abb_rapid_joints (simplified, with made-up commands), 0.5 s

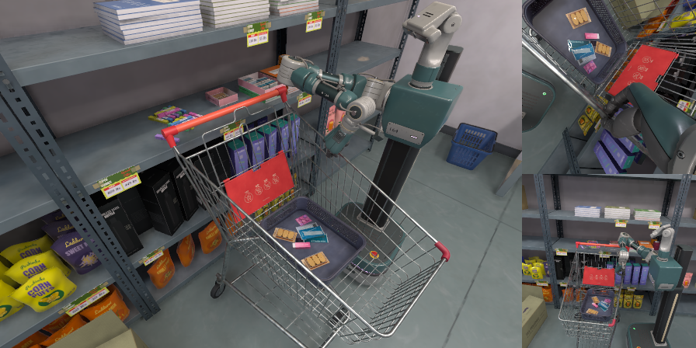R joints 113 48 -103 137 101 -102 91, 299 -149 896, -58 -23 -78, 81 -26 -52, 2, tips 16 38 124, 23 50 125, 7 59 127, -10 43 56, -22 42 51. Torso joints 559. Camera 1111 200 1495, -55 -52 -65, -68 73 -1
MoveAbsJ [113.2,47.7,-103.1,137.2,100.7,-101.8,90.9], v10, fine, tool0;
g_MoveTo 1.7;
Set_thumb [15.9,38.1,124.2];
Set_index [23.2,50.5,125.0];
Set_middle [7.0,59.1,127.0];
Set_ring [-9.9,42.5,56.0];
Set_little [-21.8,41.9,51.0];
Set_torso [558.6];

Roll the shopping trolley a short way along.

MoveAbsJ [113.1,47.9,-103.0,136.8,101.4,-101.8,91.0], v10, fine, tool0;
g_MoveTo 6.1;
Set_thumb [15.9,35.7,124.4];
Set_index [23.6,53.3,125.5];
Set_middle [7.0,62.0,127.1];
Set_ring [-10.0,43.0,55.8];
Set_little [-21.5,42.0,50.7];
